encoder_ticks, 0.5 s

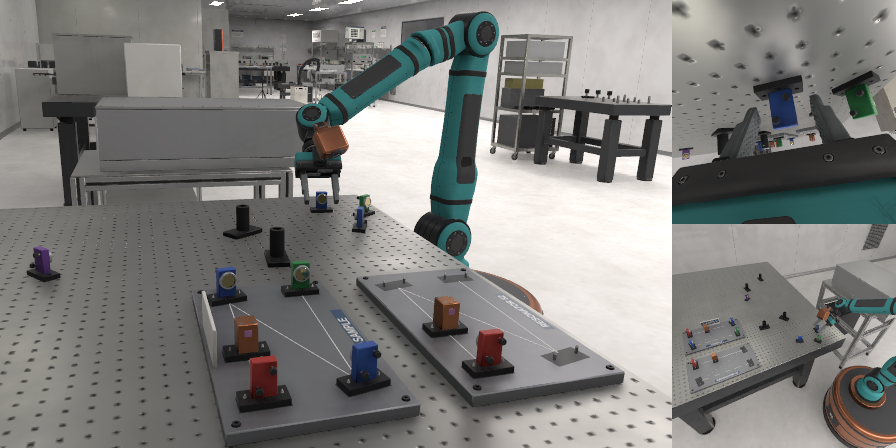R joints 23 -9 130 54 57 -102, 573 -49 33, 46 54 -70, -76 65 0, 60. Base. Camera 1641 862 354, -75 -61 -26, -64 77 3
2305,1941,3530,2662,2694,885,60,0,0,2048

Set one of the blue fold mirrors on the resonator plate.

2305,1941,3530,2661,2695,886,0,0,0,2048
